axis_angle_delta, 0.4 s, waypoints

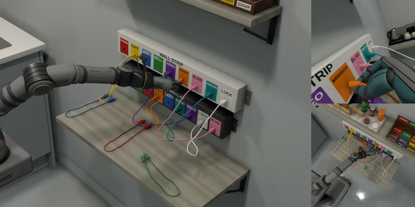R 696 -311 277, 93 4 -35, 4 -100 0, 2, tips 11 27 104, 14 48 106, 6 37 55. Base. Camera -403 -1266 1139, 60 58 -55, 71 -70 3

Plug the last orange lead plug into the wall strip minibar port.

position: 0.6 0.2 0.2; rotation: -0.04 -0.27 -0.96 3.5; gripper: 0.0; thumb: 0.3 1.3 -0.4; index: 0.2 -1.4 -0.5; middle: 0.0 0.1 -0.3
base: 0.0 0.0 0.0
